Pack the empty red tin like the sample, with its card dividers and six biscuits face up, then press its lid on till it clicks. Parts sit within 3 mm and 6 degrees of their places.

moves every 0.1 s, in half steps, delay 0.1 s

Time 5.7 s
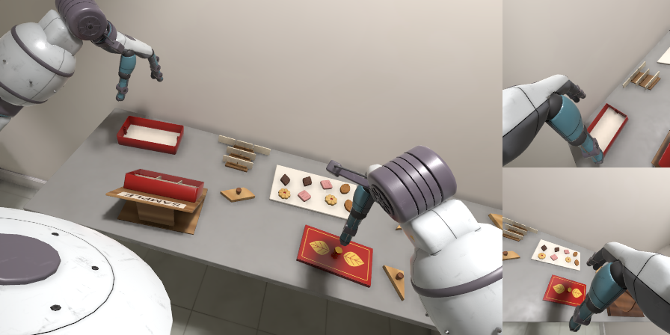C546 R574629347500600499553500585119t521486652i530630654m506630655e617619235 L437637452500600499447499415119t522514652i530370654m506370654e345652384

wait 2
Li501500500m501500500
Li503500500m502500500
Li503500500m503500500
hold
Li501500500
hold
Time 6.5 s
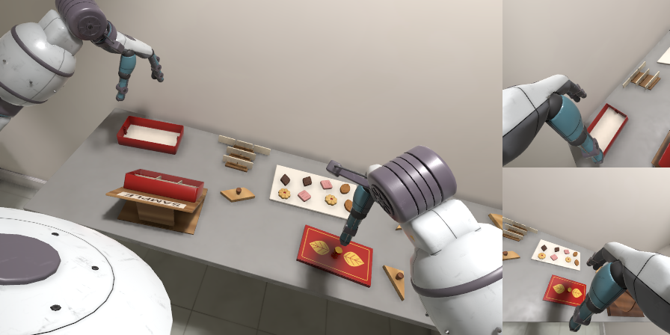C546 R574629347500600499553501585119t521486652i530630654m506630655e617619235 L437637452500600499447499415119t522514652i533371654m509370654e345652384

hold
Lt504502500m498501500
Lt515515494m497518501
Lt515524489m497519501
Lt514522489m497515502
Lt513513491m499519498
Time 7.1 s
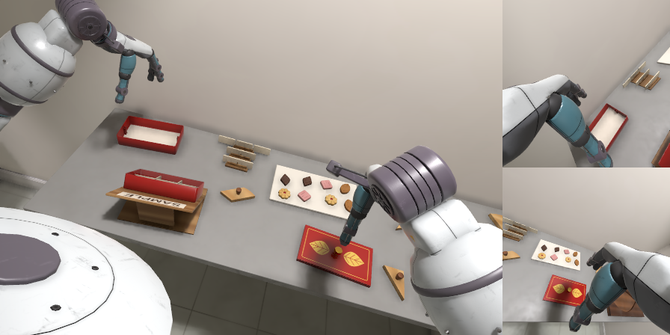C546 R574629347500600499553501585119t521486652i530630654m506630655e617619235 L437637452500600499447499415119t537535643i533371654m505388656e345652384

Lt515505495m500518498
Lt512504495m501518497
Lt510502497m501517495
Lt513501496m501517494
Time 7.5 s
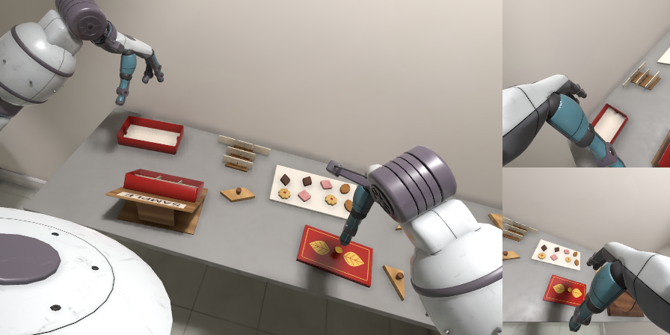C546 R574629347500600499553501585119t521486652i530630654m506630655e617619235 L437637452500600499447499415119t553540637i533371654m506410652e345652384

Lt512500497m501517494
Lt512500496m501516492
Lm501515492
Lm500514491
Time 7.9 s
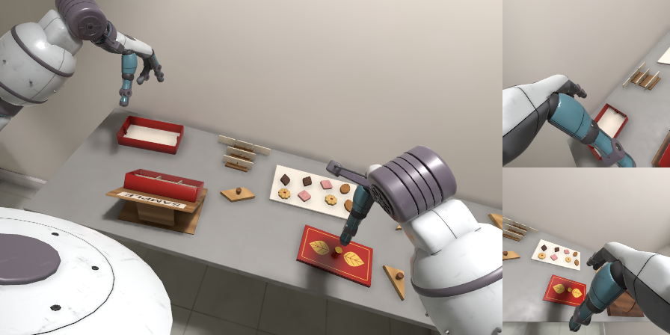C546 R574629347500600499553501585119t521486652i530630654m506630655e617619235 L437637452500600499447499415118t568539633i533371654m507432643e345652384

Lm500513490
Ri498500500m500492500 Lm500513489
Ri496500500m500468494 Lm500512489
Ri493500499m501438471 Lm500511488
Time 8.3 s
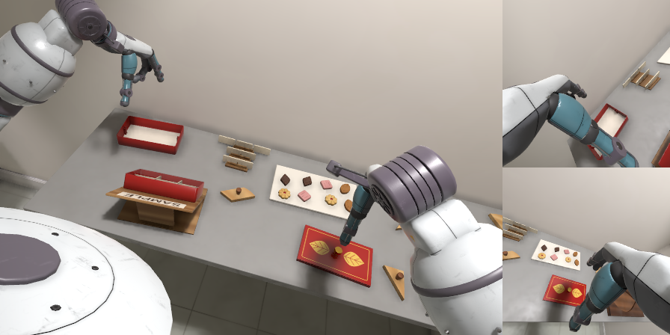C546 R574629347500600499553501585119t521486652i529630654m506625654e617619235 L437637452500600499447499415111t569540633i533371654m507447631e345652384

Ri494500499m502437445 Lm501510488
Lm501509487
Lm501508487
Rm501497491 Lm500505489
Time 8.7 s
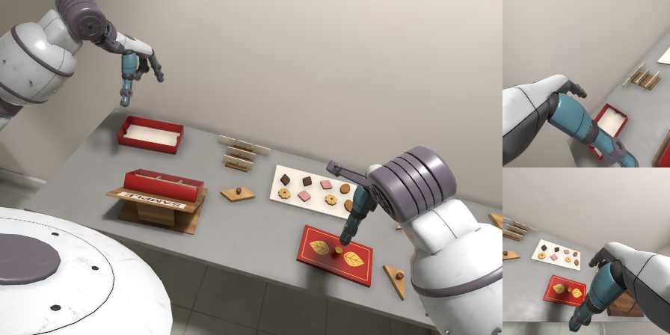C546 R574629347500600499553501585086t521486652i522629653m508556602e617619235 L437637452500600499447499415104t569540633i533371654m508459615e345652384

Rm501499493 Lm500502492
Lm500499494
Lm500499495
Lm500498495
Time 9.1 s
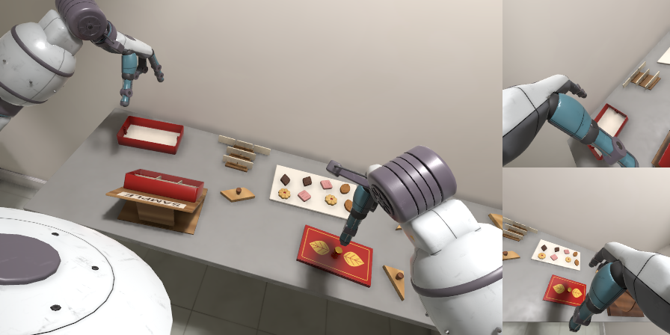C546 R574629347500600499553501585086t521486652i522629653m509555593e617619235 L437637452500600499447499415103t569540633i533371654m508462604e345652384

Lm500498495
Lm500498495
Lm500498495 B500503500
Lm500498495 B499508500
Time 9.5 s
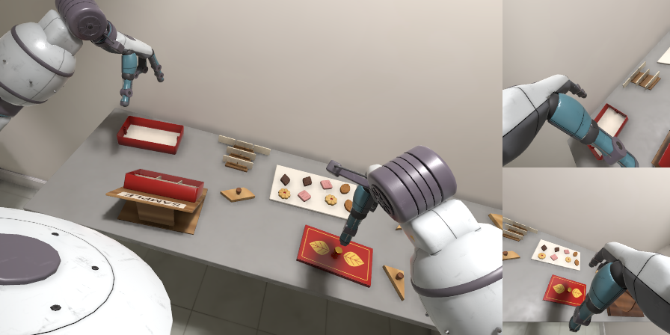C546 R574629347500600500553501585086t521486652i522629653m509555593e617619236 L437637452500600499447499415104t569540633i533371654m508459597e345652384

Lm500497495 B498514500
Lm500497496 B498519500
Lm500498497 B498524500
B497528500
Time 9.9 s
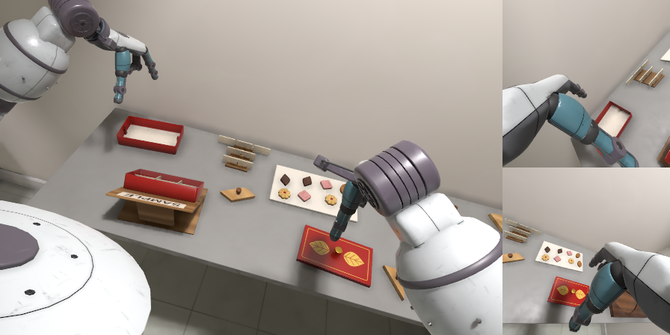C546 R568629350500600500553500585086t521486652i522629653m509555593e612619238 L431637454500600500447499415106t569540633i533371654m508456591e340652386

B496531500
B496534500
B496535499
B496536499
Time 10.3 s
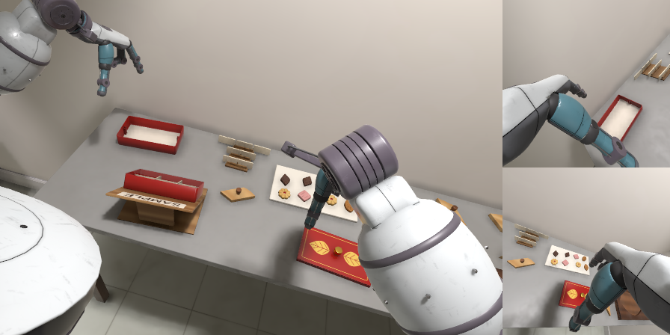C546 R555629356500600500553501585086t521486652i522629653m509555593e600619243 L418637461500600500447499415106t569540633i533371654m508456591e328652392

B496535500
B497533500
B497531500
B497528500
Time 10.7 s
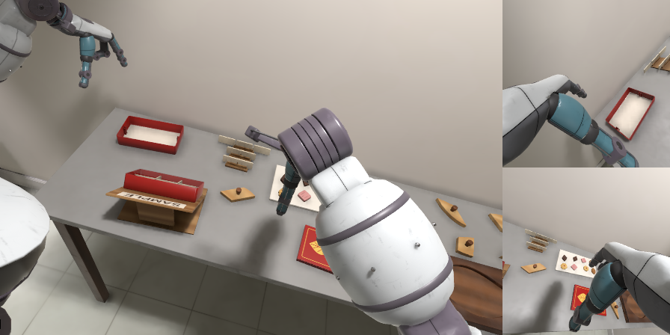C546 R540629363500600499553501585086t521486652i522629653m509555593e583619252 L403637468500600499447499415106t569540633i533371654m508456591e311652400

B497525500
B498520500
B498515500
B499509500
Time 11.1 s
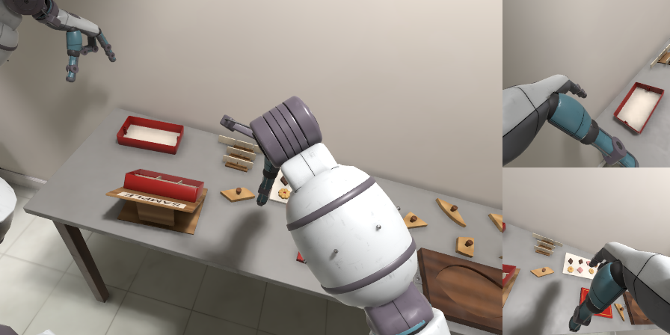C546 R532629367500600499553500585086t521486652i522629653m509555593e576619255 L395637472500600499447499415106t569540633i533371654m508456591e304652404

hold
hold
hold
hold
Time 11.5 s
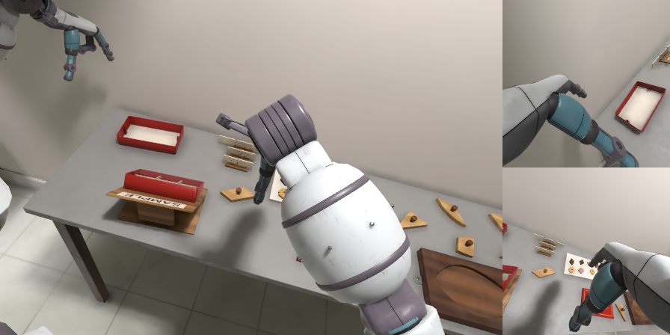C546 R531629367500600499553501585086t521486652i522629653m509555593e574619256 L394637472500600499447499415106t569540633i533371654m508456591e302652404

hold
hold
hold
hold
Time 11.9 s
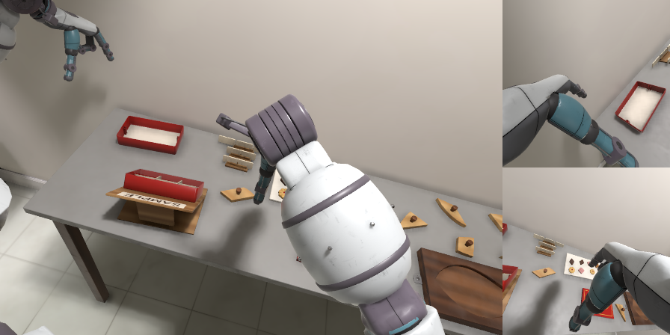C546 R531629368500600499553501585086t521486652i522629653m509555593e574619256 L394637472500600499447499415106t569540633i533371654m508456591e302652404

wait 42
R503502501t500501500i499493502
R504502500t500504501i499488502
R504502500t500507501i500486501
Rt500510501i500488500
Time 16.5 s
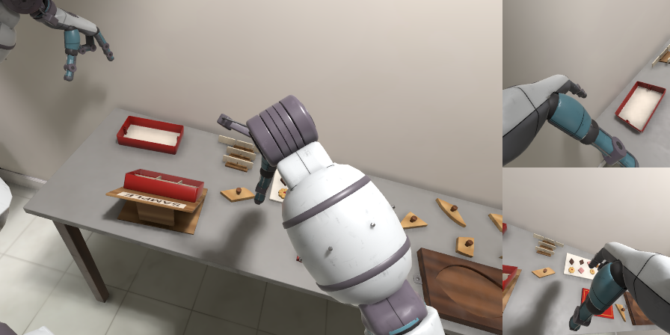C546 R532630368500600499553501585078t521489652i521620655m509555593e574620255 L394637472500600499447499415106t569540633i533371654m508456591e302652405

Rt500511501i500490500
Rt500511500i500490499
Rt500511500i500489494
Rt500511500i502489488
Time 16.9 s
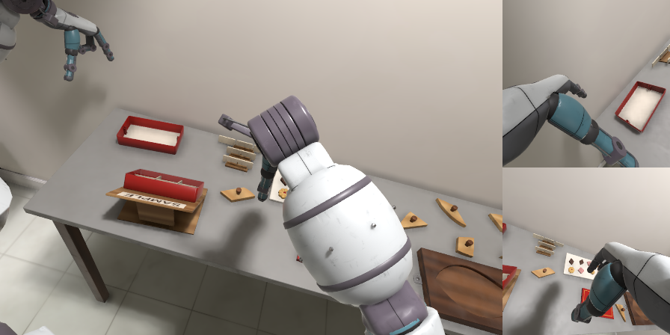C546 R532630368500600499553501585060t522500653i521607654m509555593e574620255 L394637472500600499447499415106t569540633i533371654m508456591e302652405

Rt500509498i502491484
Rt501510491i503491487
Rt502511485i501497493
R498500501t502510482i501497497
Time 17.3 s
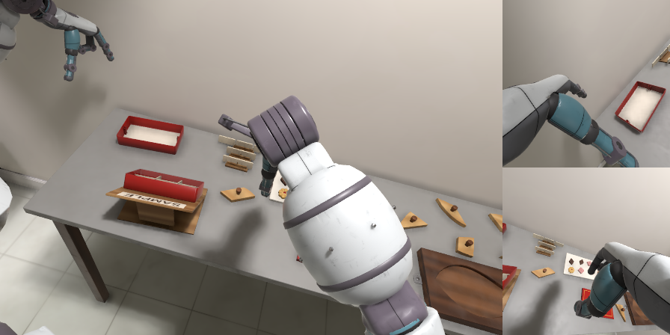C546 R532630368500600499553501585039t522514651i524593638m509555593e574620255 L394637472500600499447499415106t569540633i533371654m508456591e302652405

R496502502501502502500t500504490
R493504503500502506500t500504494i500499500
R489506505500502511500t500500501i500499500e500500500
R486508508502504514500t501506500i501493498m500500497e500496496
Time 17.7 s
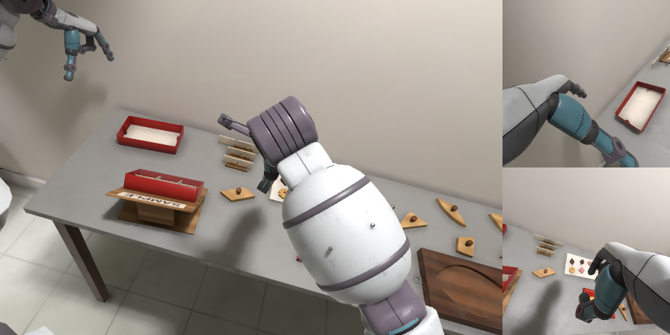C546 R530630368497600500554502584028t524524634i525590635m509555593e574620256 L394637472500600499447499415106t569540633i533371654m508456591e302652405

R482508509503508518500t500500499i500499500m500499500e500496496
R478510509502508521500t500502499i500498500e500496496
R473512509504510524500t500500498i499504501m500500501e500496494
R470512510503512529500e500502496
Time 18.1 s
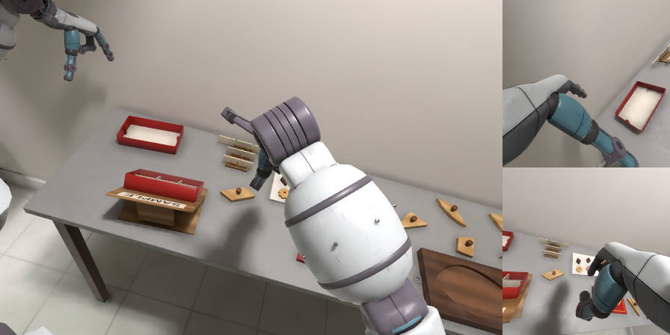C546 R526632370485599501557508582024t524526634i525587634m509554593e574619255 L394637472500600499447499415106t569540633i533371654m508456591e302652404

R466510512500514532500e501500497
R465508514500516537500e499496498
R463508515501520540500e500498494
R463508515499522544500e500502496
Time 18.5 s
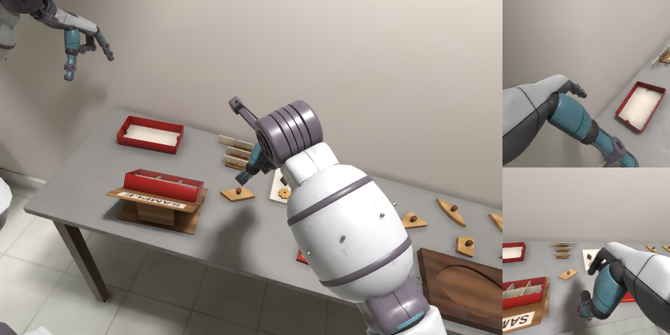C546 R517634373459591506563524574025t524527633i525590635m509554593e574619255 L394637472500600499447499415106t569540633i533371654m508456591e302652404

R463504515496524547500e500500496
R462500518494528550500e500494494
R462498518493530552500e500498494
R465494519490534556500e500498494
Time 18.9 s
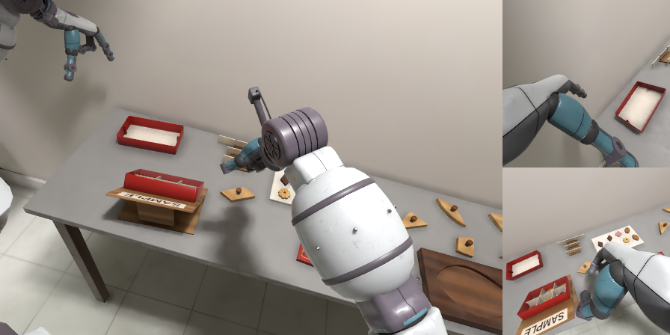C546 R508634377434574513564546562025t524527633i525590635m509554593e574618254 L394637472500600499447499415106t569540633i533371654m508456591e302652405

R470492521485536558500e500498496
R473486524482538561500e501494491
R478484524481540564500e500494489
R485482526477544566500e500496489
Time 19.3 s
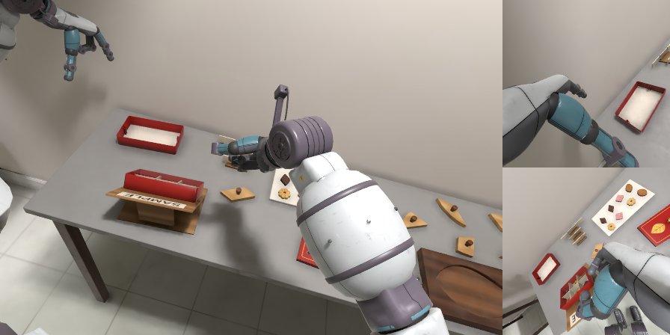C546 R499630383412537531547581536025t524527633i525590635m509554593e574617252 L394637472500600499447499415106t569540633i533371654m508456591e302652404

R492484529472546568500e501500491
R502484532468546569500e501498491
R512484534466546570500e501498491
R519484535464546571500e501498491
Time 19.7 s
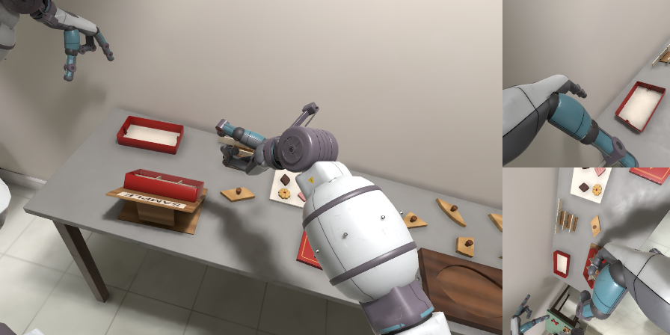C546 R499625391418502557506600505025t524527633i525590635m509554593e574616251 L394637472500600499447499415106t569540633i533371654m508456591e302652404

R528488536461548574500e500500494
R534492536458548576500e500498494
R542498535455548579500e500496489
R552500537455548581500e500494489
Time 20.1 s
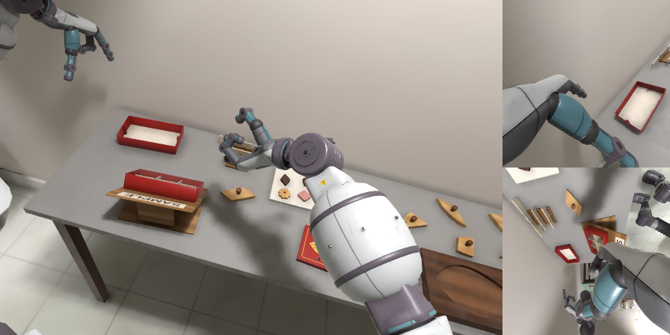C546 R506621400449486585449584484025t524527633i525590635m509554593e574616250 L394637472500600499447499415106t569540633i533371654m508456591e302652404

R559504538456548583500e500496494
R569506541456550587500e500502496
R582506542457552591500e500502496
R598508544461556594500e500498496
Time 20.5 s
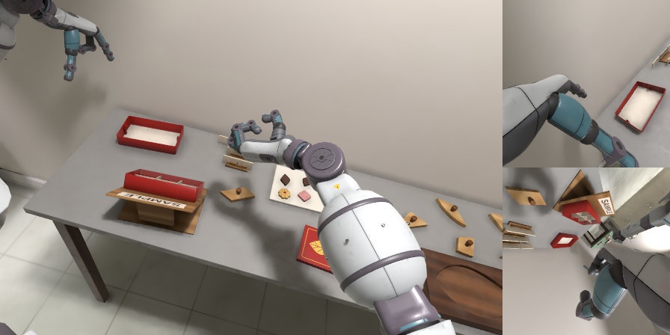C546 R520623409486496599408538489025t524527633i525590635m509554593e574615249 L394637472500600499447499415106t569540633i533371654m508456591e302652404

R610508546466560592500e500494496
R616512541474560584500e500494500
R620514533482560577500e500494506
R621522526482560568500e500498506
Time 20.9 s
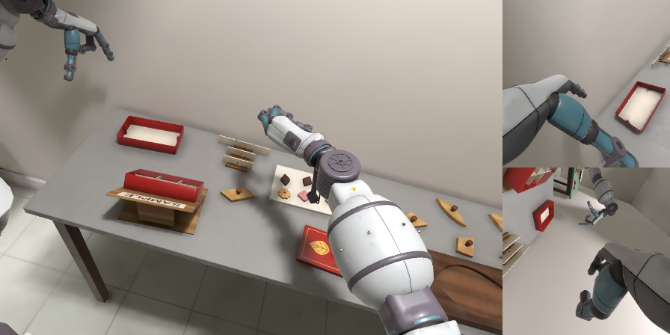C546 R548627419526529592413467535025t524527633i525590635m509554593e574613249 L394637472500600499447499415106t569540633i533371654m508456591e302652405

R626530517482562566500e500500511
R618536508485558558500e500502511
R607538497486556551500
R596546487486554549500
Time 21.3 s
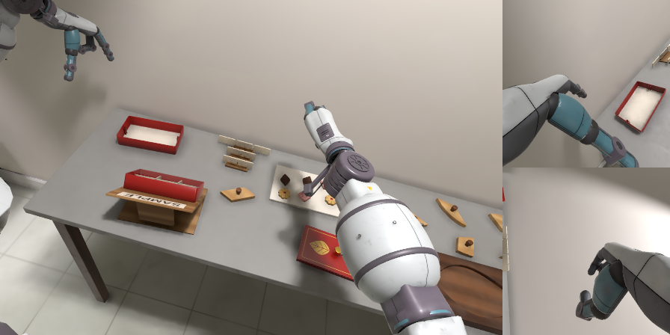C546 R572634421540554574453443567025t524527633i525590635m509554593e574612251 L394637472500600499447499415106t569540633i533371654m508456591e302652405

R588550477484552545500
R577554473483550544500e499490509
R567554468482548540500e499488513
R556552462483544537500e499492509
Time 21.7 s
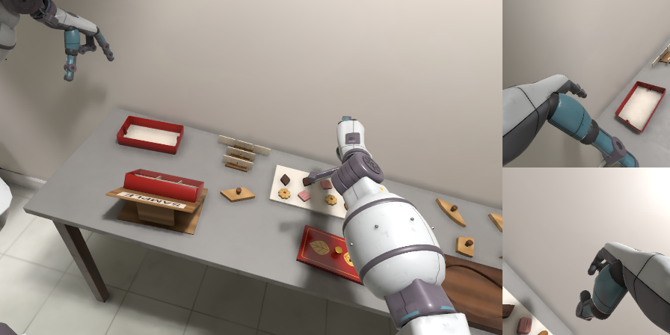C546 R592646415540577550505444583025t524527633i525590635m509554593e574611252 L394637472500600499447499415106t569540633i533371654m508456591e302652404

R548552459484542535500e500494504
R539548458484540530500e500490511
R530544457484538528500
R522538459483534527500
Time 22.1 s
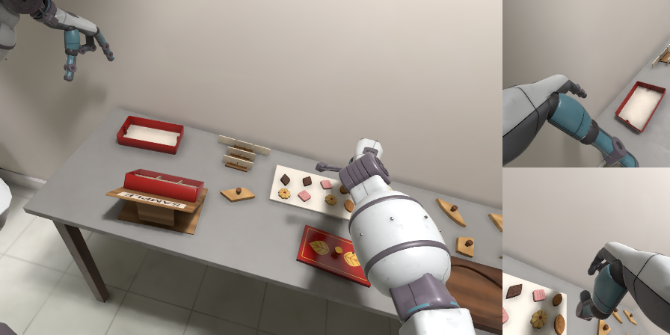C546 R602659405529592528545461580025t524527633i525590635m509554593e574609254 L394637472500600499447499415106t569540633i533371654m508456591e302652404

R515536462484530524500
R512532465487526521500e501494508
R506528467488524518500e500492506
R503522471489520515500e500494506
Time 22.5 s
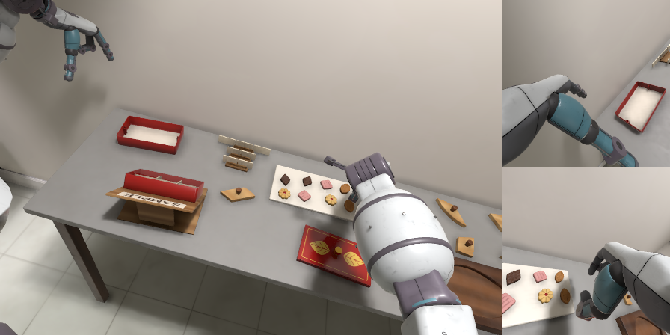C546 R606668395513598512571482569025t524527633i525590635m509554593e574608255 L394637472500600499447499415106t569540633i533371654m508456591e302652404

R502518473488518513500e500496506
R502514478492514512500e497492508
R500512485493510509500e499496507
R500508489494508507500
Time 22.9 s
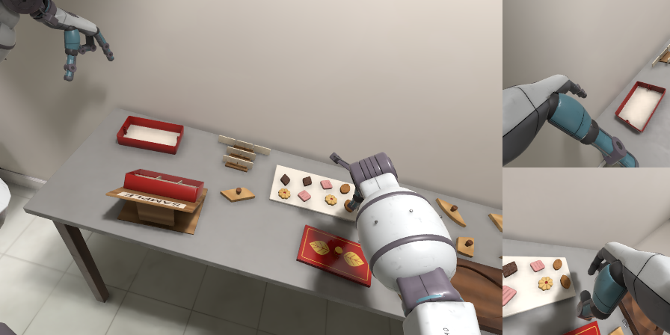C546 R606672389504600504580494560025t524527633i525590635m509554593e573607256 L394637472500600499447499415106t569540633i533371654m508456591e302652404

R500504494
R501498497500502500500
hold
hold
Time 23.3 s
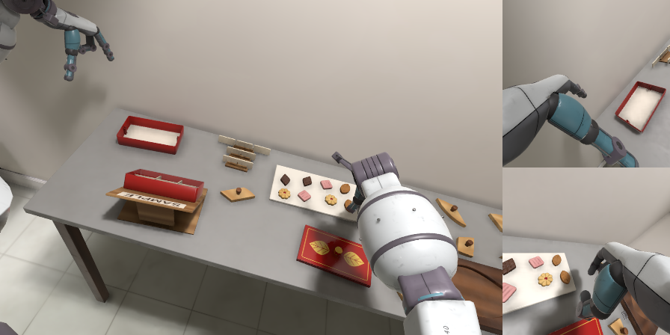C546 R606673388502600502582497558025t524527633i525590635m509554593e573608256 L394637472500600499447499415106t569540633i533371654m508456591e302652405

hold
R503510512 L494506502498506501500
R505522524498500501500 L487514505497510503500
R507536538 L480522508495516504500
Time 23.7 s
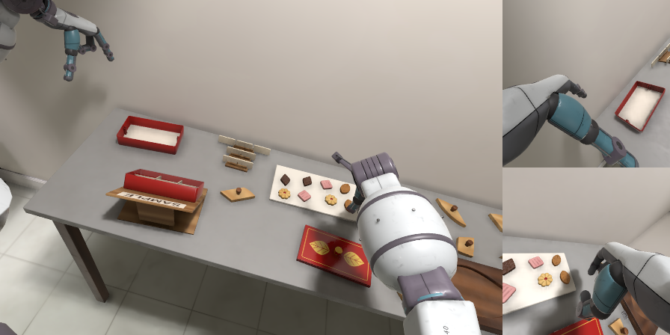C546 R606674389502600502582497557025t524527633i525590635m509554593e573608259 L393638472499600499445498417106t569540633i533371654m508456591e301652404

R510544550 L474528511493520505500
R513548553e494512559 L468538511490526508500
R512546551e492512555 L463544509491532510500
R508536540e493512542 L462550503490534508500
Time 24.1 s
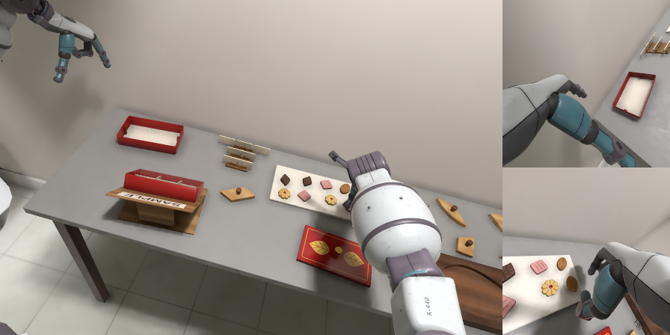C546 R608684399502600501582498558025t524527633i525590635m509554593e572611272 L387645474493600494431491428106t569540633i533371654m508456591e298652402

R504526526 L464554495492536507500
R503510514 L467562483494536507500
L472570468495534504500e454500463
L475574454500530500500e423468445
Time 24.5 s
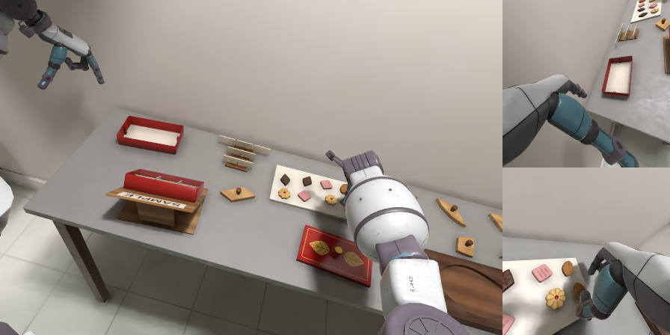C546 R609688405502600501582498557025t524527633i525590635m509554593e571613276 L380656473486599492417484447106t569540633i533371654m508456591e294653398

L478574446502526495500e400422431
L482570447503520490500e405388431
L487560451504514488500e421376435
L491548463502508488500e448388452
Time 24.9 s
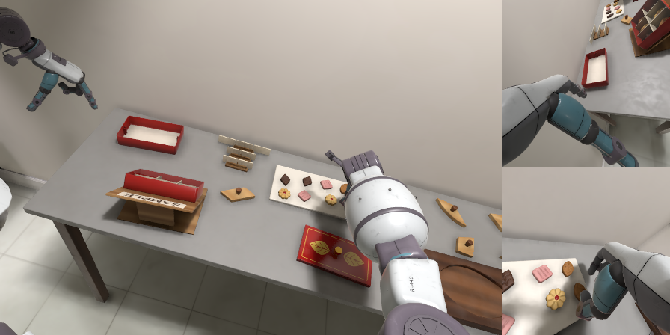C546 R609688404502600501582498557025t524527633i525590635m509554593e571613276 L374674461488599497407488466106t569540633i533371654m508456591e272633382

L494534474501506491500
L495520487
L498508494
hold
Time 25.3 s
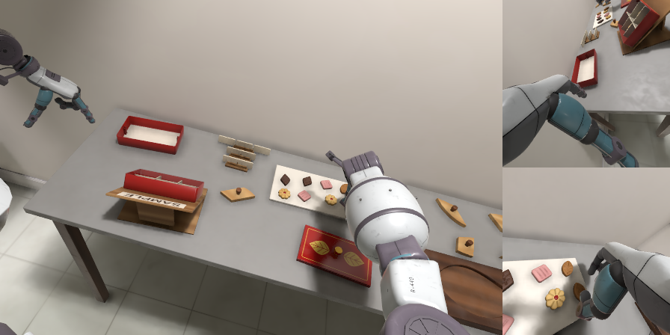C546 R610688404502600501582498557025t524527633i525590635m509554593e571613276 L373680456492600498405492469106t569540633i533371654m508456591e268621377

L500500500499500498500
hold
hold
R497510497
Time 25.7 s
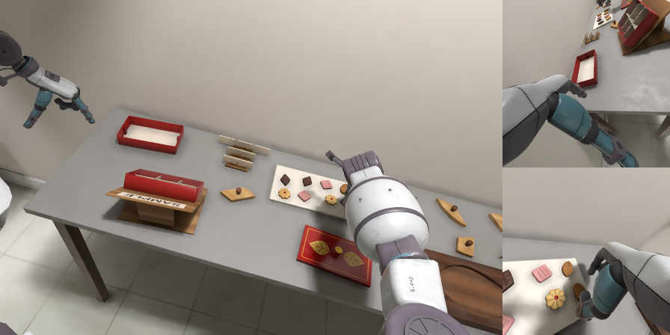C546 R609688404502600501582498557025t524527633i525590635m509554593e571613276 L373680456493600498405493469106t569540633i533371654m508456591e268620377

R494520492
R495528487
R495532487502502499500
R494532492
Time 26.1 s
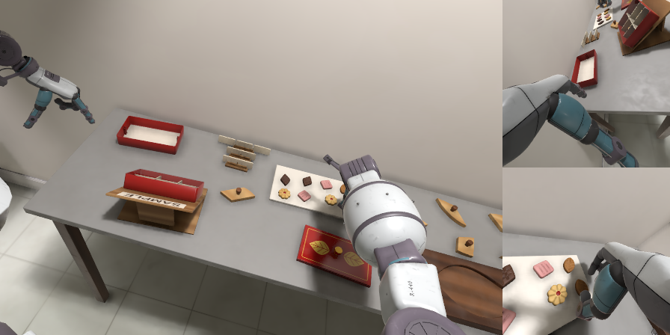C546 R609692403502600501582498557025t524527633i525590635m509554593e572614274 L373680456493600498405493469106t569540633i533371654m508456591e268620377

R497524497500500500500
R500518500
R500514500
R500508500
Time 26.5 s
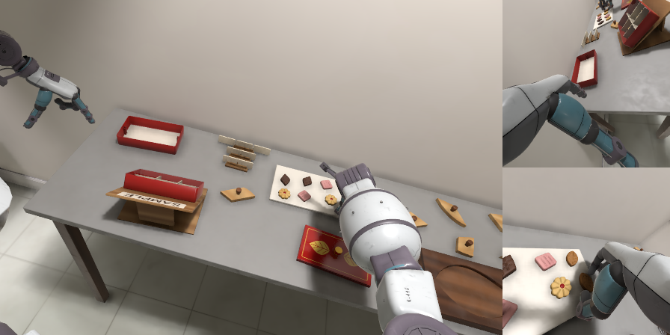C546 R608698402502600501582497557025t524527633i525590635m509554593e572617274 L373680456493600498405493469106t569540633i533371654m508456591e268620377

hold
hold
R500500500
R500502500
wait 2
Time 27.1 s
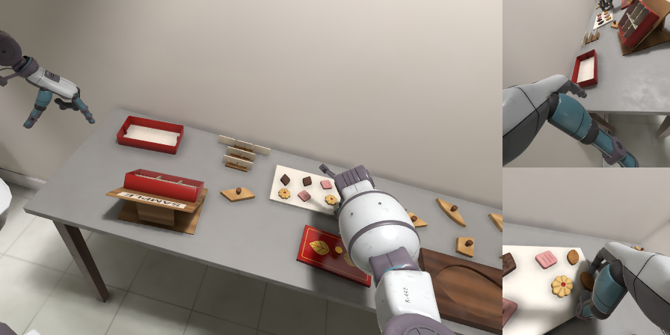C546 R608698402502600502582497557025t524527633i525590635m509554593e572618274 L373680456493600498405493469106t569540633i533371654m508456591e268620377

Rt500501500i500499500
Rt500504500i500495500
hold
Rt500504500i500495500
Ri501495500
hold
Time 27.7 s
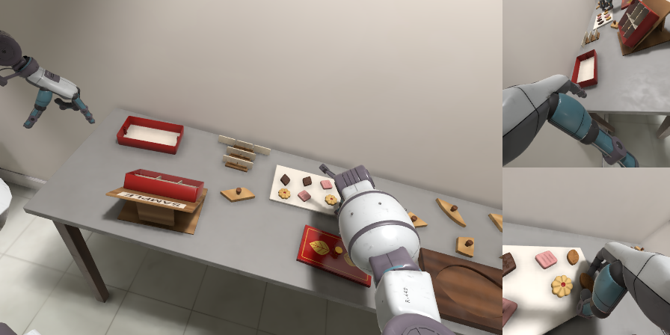C546 R608698402502600502582497557018t524531633i525585635m509554593e572618274 L373680456493600498405493469106t569540633i533371654m508456591e268620377

Rt500498500i500500501
R500502500t500499500i500500499m500500498
Rm500500496
Rt500502500i500498499
